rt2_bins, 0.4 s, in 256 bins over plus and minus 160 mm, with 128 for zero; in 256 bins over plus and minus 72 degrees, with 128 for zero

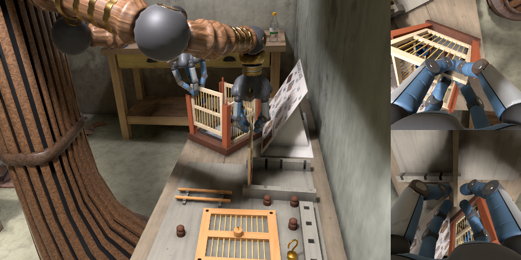R 666 -101 182, 0 0 -100, -61 79 0, 30, tips 0 -25 179, 25 0 178, 0 24 178, -24 0 179. L 465 125 231, 19 -10 -98, -93 -33 -15, 0, tips 0 7 178, 8 0 177, 3 -8 177, -6 -8 173. Camera 584 -1123 673, -9 89 -44, 100 7 -7

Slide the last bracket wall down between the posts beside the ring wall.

0 128 128 128 128 128 128 236 128 134 128 121 128 129 128 121 129 135 128 128 128 128 128 128 128 128 255 128 128 128 128 128 128 128 128 128 128 128 128
